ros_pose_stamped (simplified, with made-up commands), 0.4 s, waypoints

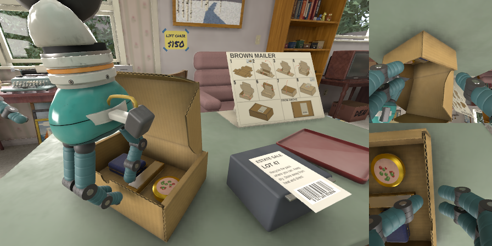R 392 22 79, 5 -6 -100, -71 70 -8, 18, tips 0 -18 145, 12 17 146, -12 17 146. L 516 219 138, 2 -76 -65, 100 0 3, 63, tips 0 40 145, 12 -40 147, -12 -40 147. Base. Camera 193 -24 250, 89 -24 -39, -26 -97 0
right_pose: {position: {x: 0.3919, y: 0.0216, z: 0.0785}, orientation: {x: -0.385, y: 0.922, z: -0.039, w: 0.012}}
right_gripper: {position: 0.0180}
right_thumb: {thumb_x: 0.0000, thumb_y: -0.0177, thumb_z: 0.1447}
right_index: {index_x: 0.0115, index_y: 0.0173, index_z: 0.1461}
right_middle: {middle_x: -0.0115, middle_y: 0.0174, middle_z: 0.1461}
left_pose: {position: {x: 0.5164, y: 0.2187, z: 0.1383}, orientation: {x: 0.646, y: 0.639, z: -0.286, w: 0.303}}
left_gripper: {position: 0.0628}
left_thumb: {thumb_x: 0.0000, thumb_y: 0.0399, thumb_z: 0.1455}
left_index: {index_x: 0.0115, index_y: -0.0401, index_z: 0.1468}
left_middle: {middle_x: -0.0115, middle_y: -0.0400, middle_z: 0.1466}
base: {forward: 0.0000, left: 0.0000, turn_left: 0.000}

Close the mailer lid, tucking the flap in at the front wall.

right_pose: {position: {x: 0.3920, y: 0.0214, z: 0.0611}, orientation: {x: -0.384, y: 0.922, z: -0.039, w: 0.013}}
right_gripper: {position: 0.0120}
right_thumb: {thumb_x: 0.0000, thumb_y: -0.0143, thumb_z: 0.1456}
right_index: {index_x: 0.0115, index_y: 0.0145, index_z: 0.1459}
right_middle: {middle_x: -0.0115, middle_y: 0.0141, middle_z: 0.1459}
left_pose: {position: {x: 0.5244, y: 0.2134, z: 0.1454}, orientation: {x: 0.668, y: 0.618, z: -0.280, w: 0.305}}
left_gripper: {position: 0.0610}
left_thumb: {thumb_x: 0.0000, thumb_y: 0.0403, thumb_z: 0.1454}
left_index: {index_x: 0.0115, index_y: -0.0388, index_z: 0.1468}
left_middle: {middle_x: -0.0115, middle_y: -0.0390, middle_z: 0.1465}
